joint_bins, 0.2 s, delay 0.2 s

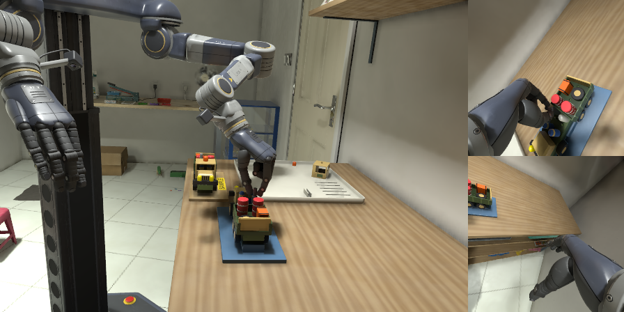R joints 80 40 -65 128 40 -98 16, 400 -288 203, 0 0 -100, 100 0 0, 96, tips 15 -12 123, 21 106 124, 4 106 125, -13 107 122, -28 104 102. L joints 24 82 -108 94 40 -74 97, 538 84 109, 3 1 -100, -97 -23 -3, 2, tips 15 -35 125, 16 -59 126, 7 -45 63, -10 -43 56, -22 -42 50. Torso joints 631. Base. Camera 928 -538 387, -57 78 -27, 80 60 6

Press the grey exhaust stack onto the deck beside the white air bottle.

128 128 128 128 128 128 128 255 128 128 128 128 128 128 128 128 128 128 128 128 128 128 128 129 133 133 127 139 128 121 17 128 129 128 128 128 128 128 128 131 128 129 131 128 129 130 128 128 128 128
